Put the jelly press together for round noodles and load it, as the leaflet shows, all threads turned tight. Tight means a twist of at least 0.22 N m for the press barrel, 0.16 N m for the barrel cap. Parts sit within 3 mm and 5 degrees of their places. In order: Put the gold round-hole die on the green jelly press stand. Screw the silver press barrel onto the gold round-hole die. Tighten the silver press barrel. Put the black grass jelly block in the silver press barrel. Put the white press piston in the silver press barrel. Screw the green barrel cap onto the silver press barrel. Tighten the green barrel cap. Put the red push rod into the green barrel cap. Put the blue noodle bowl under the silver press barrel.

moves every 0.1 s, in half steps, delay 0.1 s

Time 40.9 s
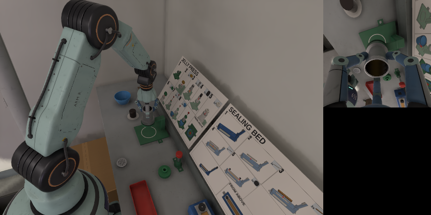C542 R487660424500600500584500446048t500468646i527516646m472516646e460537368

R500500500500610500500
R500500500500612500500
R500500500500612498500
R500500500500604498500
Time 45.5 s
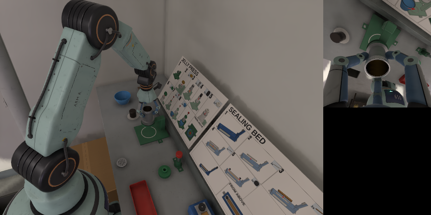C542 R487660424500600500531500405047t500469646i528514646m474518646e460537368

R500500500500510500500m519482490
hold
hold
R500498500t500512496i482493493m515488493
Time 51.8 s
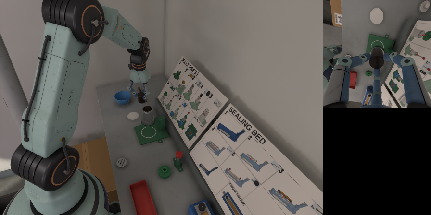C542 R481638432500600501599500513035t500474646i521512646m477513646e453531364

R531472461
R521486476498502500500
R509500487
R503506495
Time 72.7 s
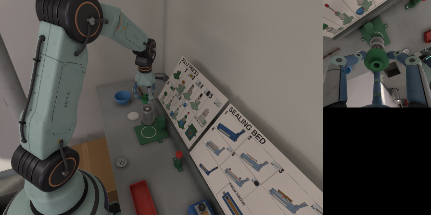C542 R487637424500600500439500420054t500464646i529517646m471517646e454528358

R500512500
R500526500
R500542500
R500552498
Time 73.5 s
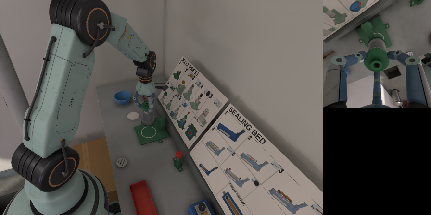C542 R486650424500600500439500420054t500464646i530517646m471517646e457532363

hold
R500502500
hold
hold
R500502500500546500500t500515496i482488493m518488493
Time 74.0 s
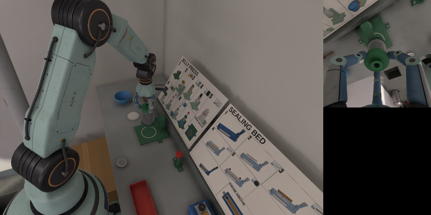C542 R487651424500600500439500420054t500464646i530517646m471517646e458533364

R500502500498594500500t500513496i484490494m516489494
R500502500498610499500t500511497i485491495m514490495
R500502500500610498500t500511497i487492495m513491495
R500502500500610500500t500510498i488492496
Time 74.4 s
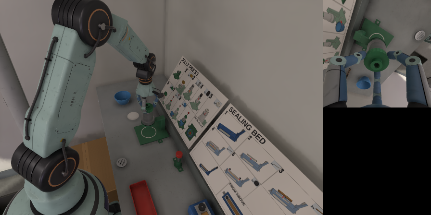C542 R486652424500600500403500474054t500463646i530517646m470517646e458533364

R502502500500610500500m512492496
R502502500498610500500m513492496
R501502498498610500500
R501502498500612498500
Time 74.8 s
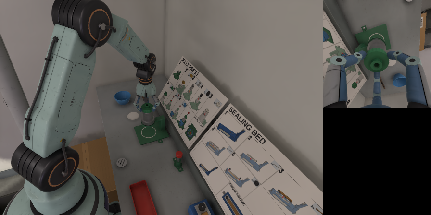C542 R486652424500600500416500555055t500463646i530517646m470517646e458533364

R500502498500610498500
R499502496500610500500t500509497i489492496m512491496
R499502496498610500500m511492496
R499502496498610500500t500508498
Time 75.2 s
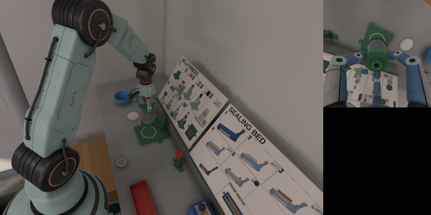C542 R487652424500600500484500599055t500464646i530518646m470518646e458533364

R499502496500612500500t500508498m513491496
R499502496500612500500t500509498i488491496m514490496
R497502497498612500500t500510497i487490495m514490495
R497502497498610500500
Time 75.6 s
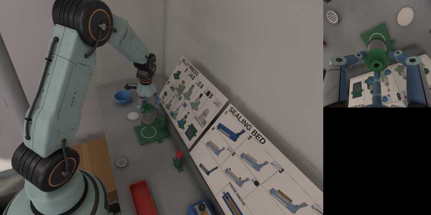C542 R487652424500600500564500577055t500464646i530518646m470518646e458533364

R497502497500608500500
R497502497500612498500t500509498
R498502499498612500500
R498502499498610500500
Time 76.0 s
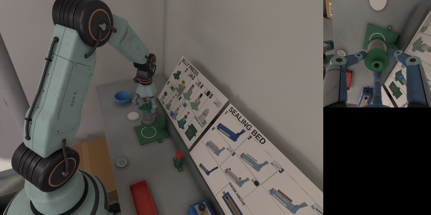C542 R487652424501600500600499505055t500464646i530518646m470518646e458533364

R498502499500610500500
R496502499500610498500
R496502499500610498500
R498502500500610500500
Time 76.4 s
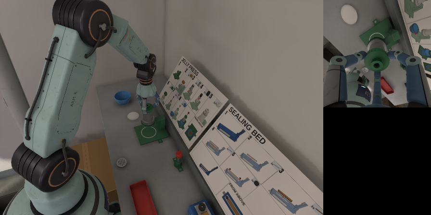C542 R487652424500600500570500429055t500464646i531517646m471518646e458533364

R498500500500610500500t500510497i485492495m512490496
R498502500498612500500
R498502500498602500500
R498500500500564498500
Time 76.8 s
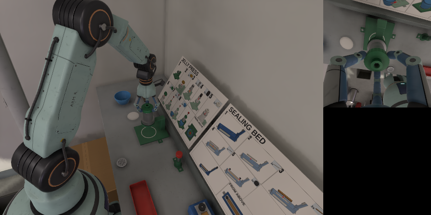C542 R487652424500600500494500400055t500463646i530517646m470517646e458533364

R498500500500522498500
Rt500512497i485492495m514490495
hold
Rt500509498i488494497m510493497
R500502500500498500500t500503499i496498499m504497499
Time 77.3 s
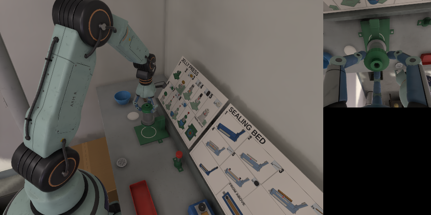C542 R487652424500600500476500403055t500463646i530517646m470517646e458533364

R500502500500496500500t500499500i501500500m499500500
R500500500500496500500t500497500i503501500m497502500
R500500502500488500500t500497500
R500502502500450500500
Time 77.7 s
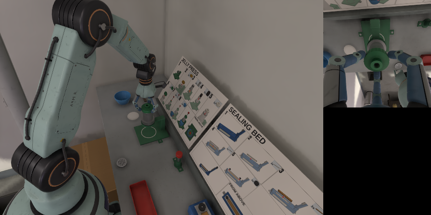C542 R487652424500600500479500402059t500461646i532518646m468518646e458533364

R500500500500410502500t500501500
R500500500500394502500t500501500i501501500m499501500
R500500500500390500500m498501500
R498500500500390500500t500499500i501501500
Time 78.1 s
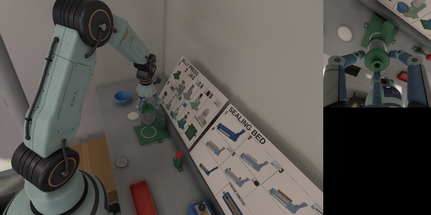C542 R487652424500600500544500410062t500460646i534519646m467519646e458533364

R500500500500390502500i501501500
R500500500500390502500
R500500500500390502500
R500500502500390500500i501500501
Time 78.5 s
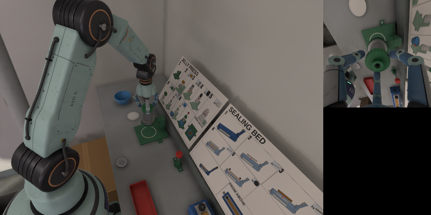C542 R486652424500600500596500472064t500460646i534520646m465520646e458533364

R500500502500390500500t500499501
R500500500500390502500
R500500500500390502500
R500500500500392502500m499501501
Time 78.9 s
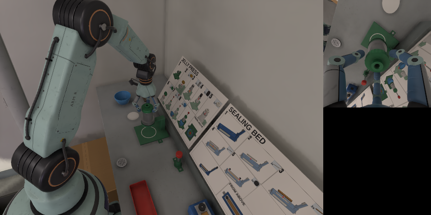C542 R487652424500600500585500553065t500459647i535520647m465520646e458533364

R500500500500392500500
R500502500500390500500
R500500500500388502500
R500500500500390502500
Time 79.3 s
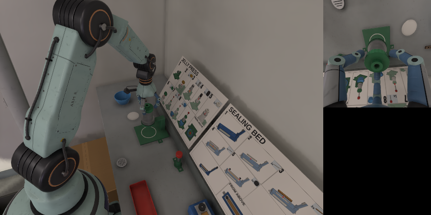C542 R486652424500600500517500598066t500459647i535520647m464521647e458533364

R500500500500390500500
R500500500500390500500
R500500500500388500500
R500500500500390502500
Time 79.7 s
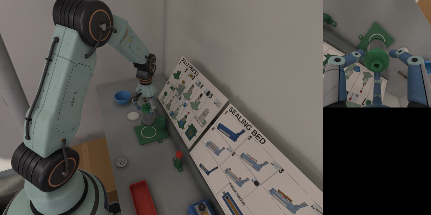C542 R487652424500600500439500579066t500459647i535520647m464521647e458533364

R500500500500390502500
R500500500500388500500
R500500500500390500500
R500500500500392502500
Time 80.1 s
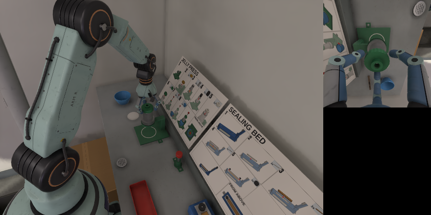C542 R487652424500600500400500507066t500459647i535520647m464521647e458533364

R500500500500390502500
R500500500500390500500
R500500500500396500500
R500500500500438502500
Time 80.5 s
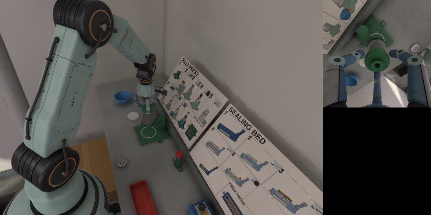C542 R487652424500600499428500431066t500459647i535520647m464521647e458533365

hold
R500500500502498500500
hold
R500500500500500500500
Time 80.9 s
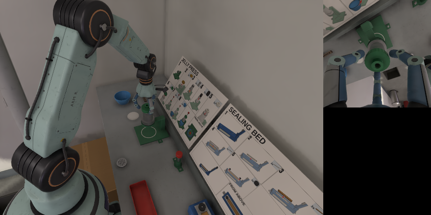C542 R487652424500600500441500419066t500459647i535520647m464521647e458533364

R500500500
Rt500505500i495498500m505497500
R500500500500502500500
R500500500500504500500t500505500i496498500
R500500500500504500500t500506499i493496498m507496498
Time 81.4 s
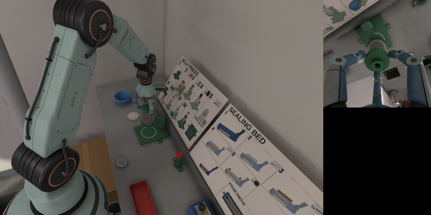C542 R487652424500600500441500419060t500462647i533519647m467519647e458533364

R500500500500512500500t500510497i487493496m512493496
R500500500500546500500t500510497i486492496m513492496
R500500500500582498500t500508498i489494497m510494497
R500500500500602498500t500507498i490495497m508495497
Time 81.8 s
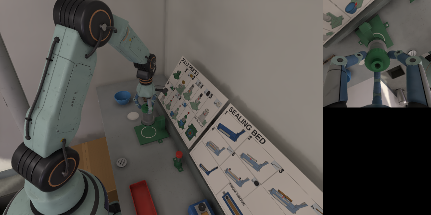C542 R487652424500600500428500430055t500464646i531518646m470518646e458533364

R500500500500608500500t500506499i491495498m507496498
R500500500500610500500i492496498
R498500500498610500500t500505498
R498500499498612499500m506496498
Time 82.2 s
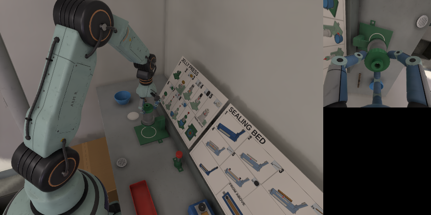C542 R487652424500600500400500503056t500464647i531518647m470518646e458533364

R500500498500612498500m506497498
R500500500500612498500t500508498i490495497m509496497
R500500500500610500500t500511497i487493496m513494496
R498500500500610500500t500512497i486492495m514493496
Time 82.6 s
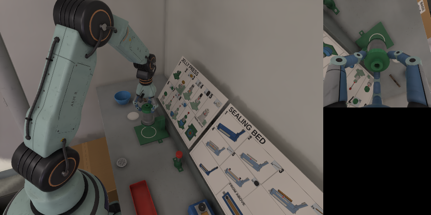C542 R487653424500600500436501577056t500463646i531518646m469517646e458533365

R498500499500612498500
R498500499500612498500
R498498500500610500500t500510497i488492496
R500498500500612500500m513494496
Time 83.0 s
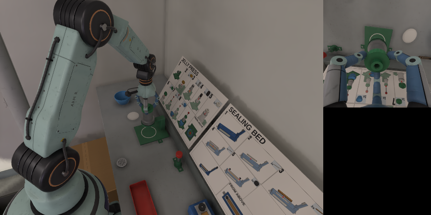C542 R487653424501600500514500599055t500464646i530518646m469517646e458533365

R498500500500612500500t500509498i489492497
R498500500500612500500i489493497m512494497
R498500500500610500500
R498500500498610499500m512494497
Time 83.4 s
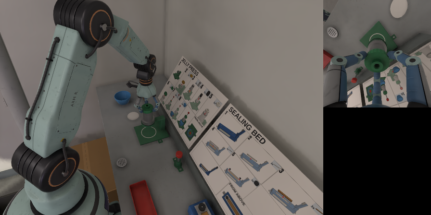C542 R487653424500600500583500555055t500464646i530518646m469518646e458533365

R498500500498612499500t500508498i490493497m511495497
R498500500500610500500t500507498m510495497
R500500500500612500500t500506498i491493497
R500500500500612498500m509495498
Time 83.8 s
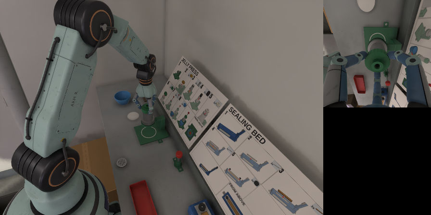C542 R487653424500600500597500475055t500465646i531518646m469519646e458534365

R498500500500612498500i491494498
R498500500500612500500t500507498i489494497m510494497
R500500500500610500500t500508498i488493496m510493497
R500500500500610498500i487493496
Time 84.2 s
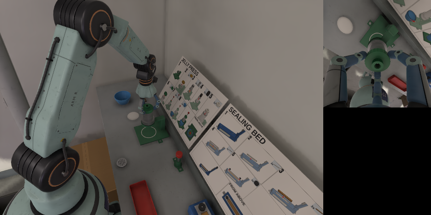C542 R487653424500600500545500411055t500465646i532518646m470519646e458534365

R500500500500604498500
R500500500500566500500
R500500500500524500500
hold
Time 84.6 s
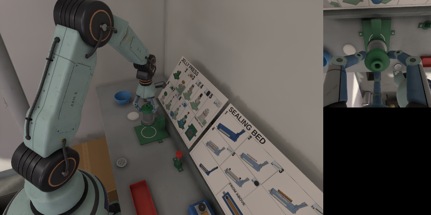C542 R487653424500600500478500402055t500464646i531518646m470518646e458534365

hold
R500498500500498500500t500506499i491495498m507496498
R500498500500496500500t500502499i497498499m503499499
R500500500500496500500t500499500i501500500m499501500
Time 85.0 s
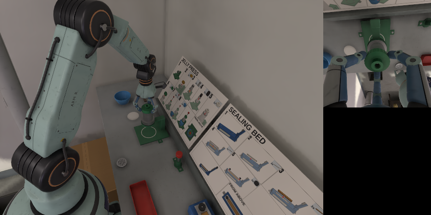C542 R487653424500600500477500403056t500464646i531518646m470518646e458534365

R500500500500488500500t500497500i503501500m497502500
R500500500500450500500t500497500i503502500m497502500
R500500500500410502500
R500500500500394502500m498501500
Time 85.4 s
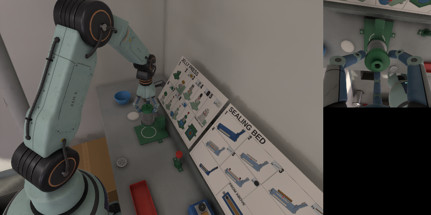C542 R487653424500600500505500400062t500461646i534519646m467519646e458534365

R500500500500392500500t500499500
R500500500500388500500i501500500
R500500500500388502500
R500500500500390502500t500499500
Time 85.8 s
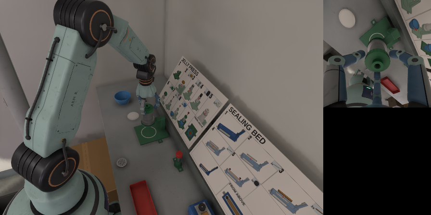C542 R487653424500600500577499436064t500460646i535520646m465520646e458534365

R500500500500390502500
R500500500500392502500
R500500500500390500500
R500500500500390500500
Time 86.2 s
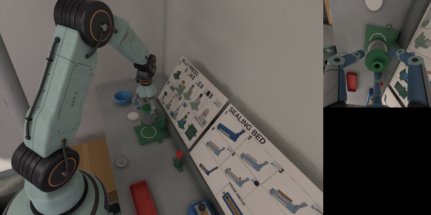C542 R487653424500600500599500514065t500459646i535520646m465520646e458534365

R500500500500390502500
R502500500500390502500
R500500500500392502500
R500500500500390500500
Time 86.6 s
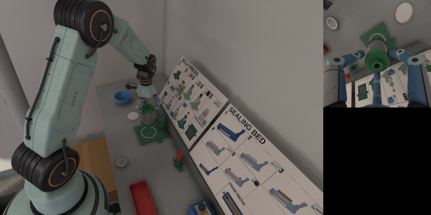C542 R487653424500600500556500583065t500459646i535520646m465520646e458534365

R500500500500390500500
R500500500500390502500
R500500502500388502500
R500500500500388500500
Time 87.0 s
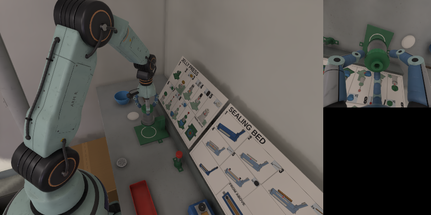C542 R487653424500600500475500597065t500459646i535520646m465520646e458534365

R500500500500390500500
R500500500500390502500
R500500500500392502500
R500500500500392500500
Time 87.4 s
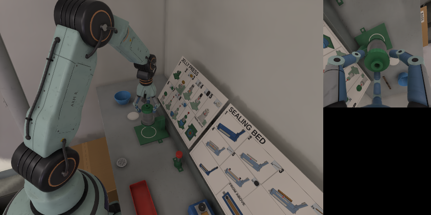C542 R487653424500600500411500547065t500459646i535520646m465520646e458534365

R500500500500390500500
R500500500500390502500
R500500500500388502500
R500500500502388500500
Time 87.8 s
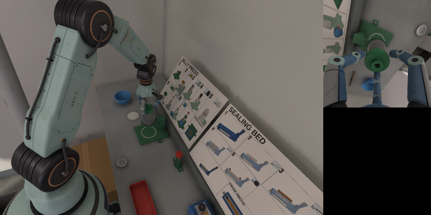C542 R487653424500600499406499465065t500459646i535520646m465520646e458534365

R500500500502398500500
R500500500500438500500
R500500500500478500500
hold
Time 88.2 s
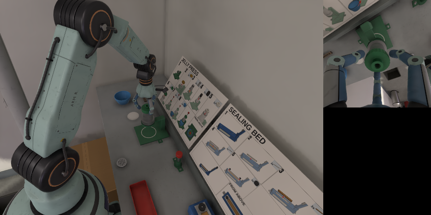C542 R487653424500600500442500419065t500459646i535520646m465520646e458534365

hold
R500500500500504500500t500504500i496498500m504498500
hold
R500500500500504500500t500504500i496498500m504498500
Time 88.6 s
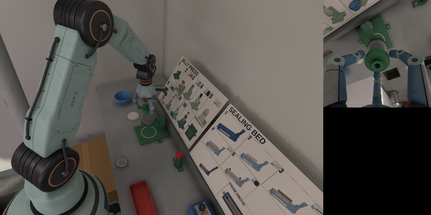C542 R487653424500600500441500419062t500461646i534519646m467519646e458534365

R500500500500512500500t500501500
R500500500500546500500t500507498i489494497m510494497
R500500500500584500500t500514496i480489493m519489493
R500500500500602500500t500517495i477488491m522487491
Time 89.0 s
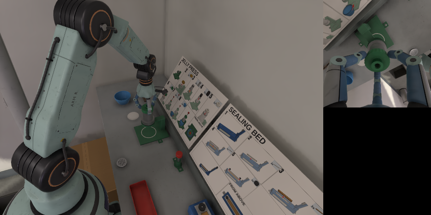C542 R487653424500600500423500436056t500464646i532517646m470518646e458534365

R500500500500608500500t500515496i480490493m519488493
R500500500500612500500t500513497i482491494m517489494
R500500500498612499500t500511497i484492495m515491495
R500500500498612499500t500510497i485493495m514492495
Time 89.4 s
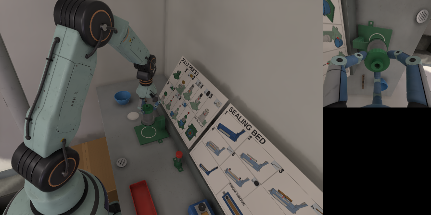C542 R487653424500600500401500513054t500465646i531517646m470518646e458534365

R500500500500610500500t500508498i487494496m512492496
R500500500500612500500i488495497m511493497
R500500500500612500500t500508498
R500500500500612498500
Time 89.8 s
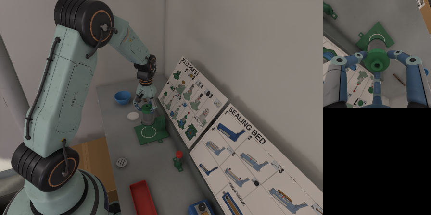C542 R487653424500600500444500583055t500464646i531517646m470518646e458534365

R500500500500610498500t500507498
R500500500500610500500
R500500500500612500500i489496497m511494497
R500500500500610500500
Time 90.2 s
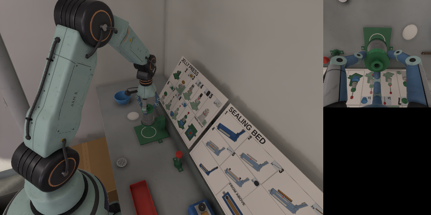C542 R487653424500600500524500597055t500464646i531517646m470518646e458534365

R500500500500612500500t500508498i489495497
R500500500500610498500
R500500500498612499500
R498500500500612500500
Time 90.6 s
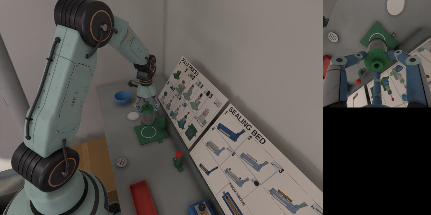C542 R487653424500600500589500546055t500464646i531517646m470518646e458534365

R500500500500612500500
R500500500500612500500
R500500500500610498500
R500500500500612498500
